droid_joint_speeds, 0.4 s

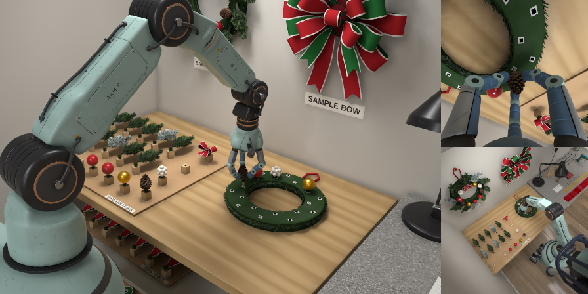R joints 10 39 90 4 44 -115, 556 -87 75, 5 3 -100, -20 98 2, 26, tips 0 -19 145, 19 12 146, -18 11 145. Torso joints 320. Base. Camera -393 -678 690, 73 52 -43, 59 -80 3

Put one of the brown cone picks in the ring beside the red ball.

[0.00, 0.09, 0.00, 0.01, -0.08, -0.01, 0.92, 0.000, -0.003, 0.003, 0.000, 0.000, 0.000, 0.000, 0.000, 0.000, 0.000, 0.000, 0.000, 0.000]
